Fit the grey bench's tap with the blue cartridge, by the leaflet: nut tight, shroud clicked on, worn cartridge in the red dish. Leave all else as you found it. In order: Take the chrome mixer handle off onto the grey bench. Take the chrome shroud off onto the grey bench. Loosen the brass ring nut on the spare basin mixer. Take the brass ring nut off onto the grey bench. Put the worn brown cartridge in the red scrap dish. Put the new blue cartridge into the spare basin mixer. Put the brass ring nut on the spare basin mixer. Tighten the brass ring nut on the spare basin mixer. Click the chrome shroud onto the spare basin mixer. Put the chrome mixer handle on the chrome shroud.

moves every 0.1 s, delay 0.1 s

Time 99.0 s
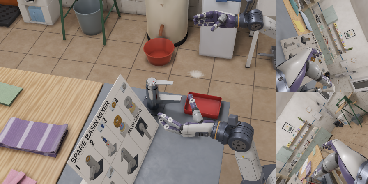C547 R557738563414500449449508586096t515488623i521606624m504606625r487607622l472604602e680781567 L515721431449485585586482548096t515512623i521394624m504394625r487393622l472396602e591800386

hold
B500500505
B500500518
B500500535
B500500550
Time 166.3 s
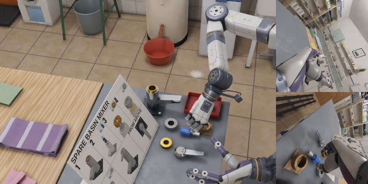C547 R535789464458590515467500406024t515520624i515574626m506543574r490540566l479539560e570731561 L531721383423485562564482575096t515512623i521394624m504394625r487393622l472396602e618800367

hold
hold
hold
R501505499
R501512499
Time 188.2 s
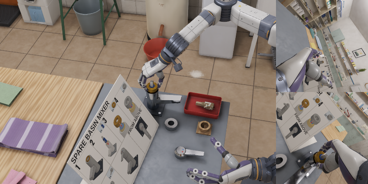C547 R496771505498600500400498495039t515520624i524574626m507575626r490543556l478542551e578724570 L531721383423485562564482575096t515512623i521394624m504394625r487393622l472396602e618800367

R500500501498555500500t502527492i498485496m499483494e472499468
R500500501498555500500t503533490i498482496m499480493
R501500501499555500500t503537487i498481495m500479492
R501500501499555499500t503539486i497480495m500478492e472500456
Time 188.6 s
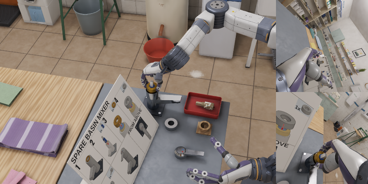C547 R496771505497600499423498564039t516520624i524573626m506574625r490543556l478542551e568724559 L531721383423485562564482575096t515512623i521394624m504394625r487393622l472396602e618800367

R501500500499555499500e476487456 Le500501499
R501500500499554499500t503538487i497481495m499479493e479475455
R501500501500555499500t502537487i497482495m498480493e483468454
R501500501499555499500t502535489i498483496m499481494e487472456
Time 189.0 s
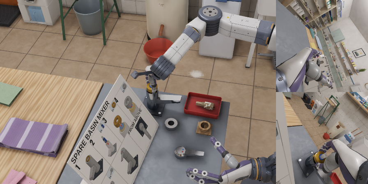C547 R496772505497600500488500599039t516519624i524573626m507573625r490543556l478542551e558720542 L531721383423485562564482575096t515512623i521394624m504394625r487393622l472396602e617800367

R501500501499554500500t502533490i498484496m499483494e491477458
R501500501498554500500t501532490i498485496e493482459
R501500501498552500500t501525494i498489498m499487496e495487462
R500499501499537500500t500510498i499496499m500495499
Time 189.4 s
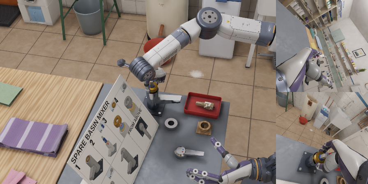C547 R496772505498600500558501581039t516519625i524572625m507573625r490543556l478542551e553710525 L531721383423485562564482575096t515512623i521394624m504394625r487393622l472396602e618800367

R500499500499519500500t501500500i500501500m500501500
Rt501498500i500503500m500503500
Rt501496500i500505500m500505500
Rt500490500i500512500m500511500r500499504l501498502
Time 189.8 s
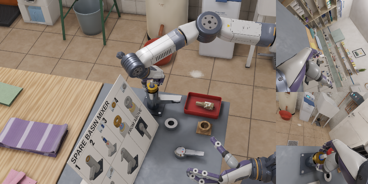C547 R496771505498600500577502564044t516516625i524574625m507575625r490543556l478542551e552710518 L531721384423485562564482575096t515512623i521394624m504394625r487393622l472396602e618800367

Rt499492500i500509500m500508500l500498506
Rt499496500i500505500m500504500r500497504
Rt500501500r500499505l500499503
R500500501500490500500t500502500r500499505l500500502
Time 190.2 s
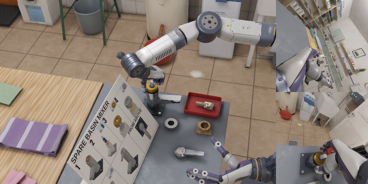C547 R496771505498600500577502564060t515509625i524584626m507584625r490541561l478539556e552710518 L531721383423485562564482575096t515512623i521394624m504394625r487393622l472396602e618800367

R500500501501469501500e505481513
R500500500502451501500i499499500l501500502
R501500500502442500500r500500501
R501500500502440500500l501500502
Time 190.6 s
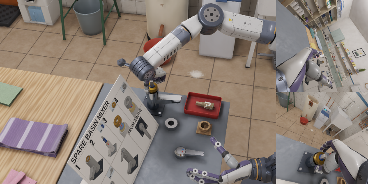C547 R496771505497600500540501592058t515510625i524583626m507583625r490540565l479539558e553704523 L531721383423485562564482575096t515512623i521394624m504394625r487393622l472396602e618800367

R500500500502441500500l500500501e517478536
R501500500501441500500e518487542
R501500499501441500500
R501500499501441500500
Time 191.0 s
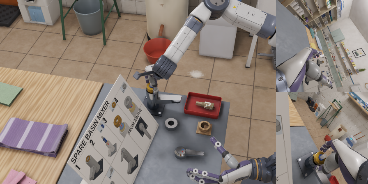C547 R496772505497600500461499592058t515510625i523583626m507583625r490540566l479539559e560696537 L531721383423485562564482575096t515512623i521394624m504394625r487393622l472396602e618800367

R500500500502441500500
R500500501502442500500
R500500500501443500500
R500500500500446500500e526520540
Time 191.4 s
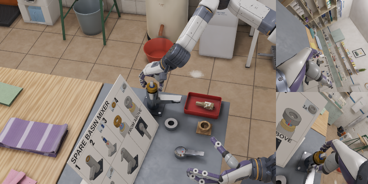C547 R496772505498600501406498535058t515510625i523583626m507583625r490540566l479539559e570698555 L531721383423485562564482575096t515512623i521394624m504394625r487393622l472396602e618800367

R500500501500452501500
R499500502500457501500
R499500501500460500500
R498500501500462500500
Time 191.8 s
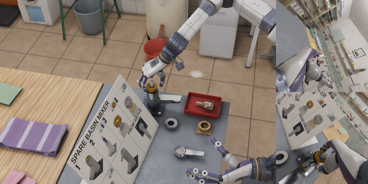C547 R497772505497600501404498471058t515510625i523583626m507583625r490540566l479539559e579704567 L531721384423485562564482575096t515512623i521394624m504394625r487393622l472396602e617800367

R498500500500463500500
R499500500500463500500e495529502
R499500500501460500500e492540499
R500501501501458500500e487540492
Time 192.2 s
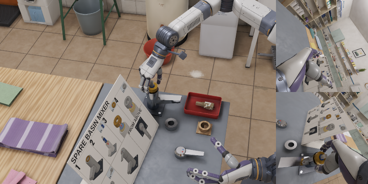C547 R496771505498600500431498427058t515510625i523583626m507583625r490540566l479539559e579711569 L531721383423485562564482575096t515512623i521394624m504394625r487393622l472396602e618800367

R500501501501453500500
R500501500501447500500
R499500499501453500500t500511500i500489500m499488500
R500500499501470500500i500488500
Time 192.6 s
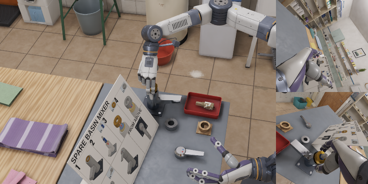C547 R496772505497600500490499401058t515510625i523582626m507583625r490540566l479539559e572723563 L531721384423485562564482575096t515512623i521394624m504394625r487393622l472396602e618800367

Rt500511500i500489500m500488500
R501500501501500500500t500500499i500499500m500499500
R500500501500515500500t501517496i499492498m500492497r500500499l500500499
R500501501500535500500t502533490i498484496m500484494r500500497l500500497e521494527
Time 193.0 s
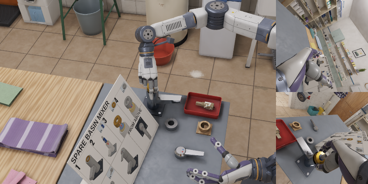C547 R496771505497600500504500400044t515516625i524574626m506575626r490540566l479539559e567725558 L531721383423485562564482575096t515512623i521394624m504394625r487393622l472396602e618800367

R500500502499548500500t504544483i498477493m499478491l501500497
R500500501498550501500t504542484r500500497e525483527
R500500501498547501500t505542484i497476493m499476491r500500497l501501498
R500499501498544500500l501501498
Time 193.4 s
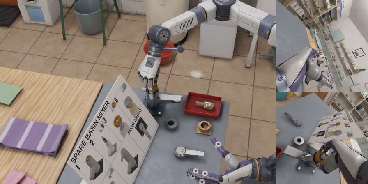C547 R496772505498600501447499415038t515520624i525573625m505574625r490540562l479539556e576721568 L531721383423485562564482575096t515512623i521394624m504394625r487393622l472396602e618800367

R500500501498542500500t504541484r500500497l500500498
R500500501499542501500t504537487i496478494m501478492r500500497l500500498e503483501
R500500501499541501500t503534489i497480495m501480493l500500498
R500500501499542500500t503532490i497481495m501481493r499501497l500501498e493485491
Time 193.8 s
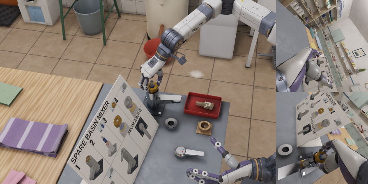C547 R496772505498600500409498458038t515520624i525573626m505574625r491540559l479540554e580715571 L531721383423485562564482575096t515512623i521394624m504394625r487393622l472396602e617800367

R500500501499545500500t503531491m501481494l500501498
R500500501499551500500t503529491i496482495m501482494
R500500501499555500500t503529492r500501499l500501499
R501500501499557500500t502529492m500483494r500502499e471493463
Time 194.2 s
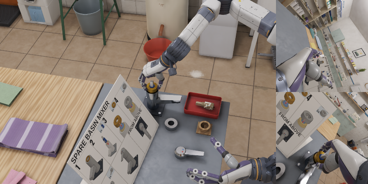C547 R496772505498600499402498521039t516520624i525573626m506574626r490541557l478541551e575711566 L531721383423485562564482575096t515512623i521394624m504394625r487393622l472396602e617800367

R500500501499557500500t502530491m500482494
R501500501500557500500t502532490i497481495
R501500501500557500500t502534489i497480495m500481494e475503456
R501500501499556500500t502536488m499481493
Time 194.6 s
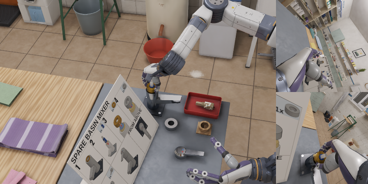C547 R496772505497600499445499584039t516519624i524573625m506573625r490543556l478542551e564710551 L531721383423485562564482575096t515512623i521394624m504394625r487393622l472396602e618800367

R501500501499556499500i497480494e482496455
R501501501499556499500e487484453
R501500501499557500500t502535489i497481495e489484453
R501500501499556500500t501535489m501483494e491497459
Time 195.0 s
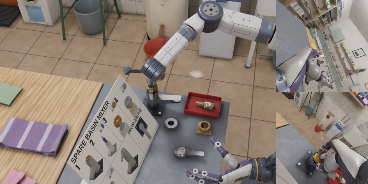C547 R496772505497600500520501598039t517519624i524572625m505572625r490543556l478542551e555708533 L531721383423485562564482575096t515512623i521394624m504394625r487393622l472396602e618800367

R501500500499545500500t500519496i498491498m501491498e494502469
R501500500499527500500t500501500i500501500m499500500
Rt500498500i500502500m499502500
R500500500499502500500t501497500i500504500m499504500
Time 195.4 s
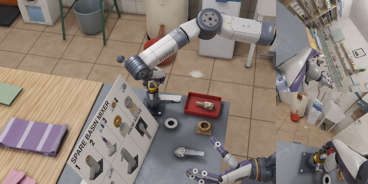C547 R496772505497600500566502575042t516517625i525573625m505573625r490543556l478542551e552708520 L531721383423485562564482575096t515512623i521394624m504394625r487393622l472396602e618800367

R500500500t500491499i500510500m500511500r500499502l500499501
Rt499492499i499510500m501509500r500497503l501497503
Rt499495500i499506500m501506500r500498506l501498505
Rt499500500m501501500r500499504
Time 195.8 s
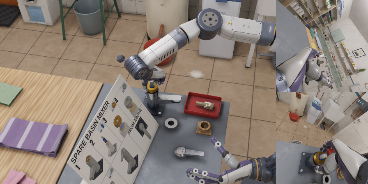C547 R496772505497600500567502575059t516509624i524583625m505583625r490541558l478539553e552708520 L531721383423485562564482575096t515512623i521394624m504394625r487393622l472396602e618800367

Rr500500503
R500500500501488500500t499502500r500500502l500500502
R500500500501468500500r500500502
R500500501501451500500r500500502l500500502e510476524
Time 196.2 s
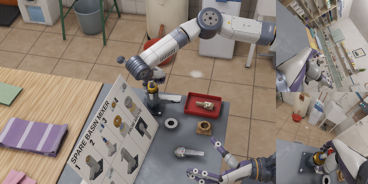C547 R496772505497600500558502581058t515510624i524583625m506583625r490540563l479539557e552707521 L531721383423485562564482575096t515512623i521394624m504394625r487393622l472396602e618800367

R500499501502445500500r500500502l500500502
R501499500502444500500r500500502
R501500500502443500500r500500502
R500500500501443500500e520487542
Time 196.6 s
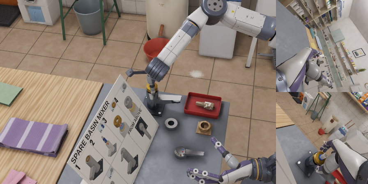C547 R496772505498600500487500599058t515511624i524583625m506583625r490540565l478539559e557699531 L531721383423485562564482575096t515512623i521394624m504394625r487393622l472396602e618800367

R500500500501443500500e522499548
R501500500501444500500
R501500500501443500500
R500500500501443500500e528507545
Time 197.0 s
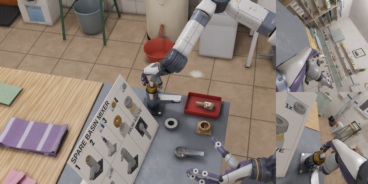C547 R496772505498600500421498561058t515511624i524583625m506583625r490540566l478539559e566698549 L531721383423485562564482575096t515512623i521394624m504394625r487393622l472396602e617800367

R500500500501443501500
R500499501501447501500
R499500501500454500500e518509523
R499500501500459500500
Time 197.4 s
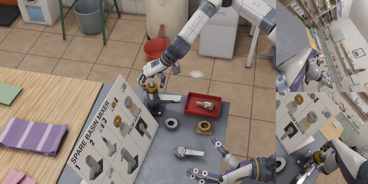C547 R497772505498600501400498490058t515511624i524583625m506583625r490540566l478539559e577701564 L531721383423485562564482575096t515512623i521394624m504394625r487393622l472396602e618800367

R498500501500462500500
R498499500500463500500e503522509
R498500500500463500500e499533507
R499501501500461500500e495540503
